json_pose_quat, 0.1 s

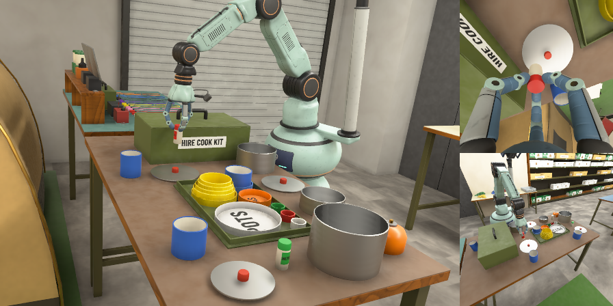R 511 -93 166, 3 -1 -100, 97 23 3, 24, tips 0 -21 147, 16 9 147, -18 10 146. Base. Camera 1319 1036 490, -66 -70 -28, -74 66 9
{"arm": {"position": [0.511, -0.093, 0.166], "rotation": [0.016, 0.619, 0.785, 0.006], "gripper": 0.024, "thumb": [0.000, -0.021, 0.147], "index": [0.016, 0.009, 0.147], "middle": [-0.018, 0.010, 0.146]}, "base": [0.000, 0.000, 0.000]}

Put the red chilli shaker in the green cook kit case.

{"arm": {"position": [0.465, -0.070, 0.165], "rotation": [0.012, 0.619, 0.785, 0.005], "gripper": 0.009, "thumb": [0.000, -0.009, 0.142], "index": [0.003, 0.001, 0.140], "middle": [-0.004, 0.002, 0.139]}}
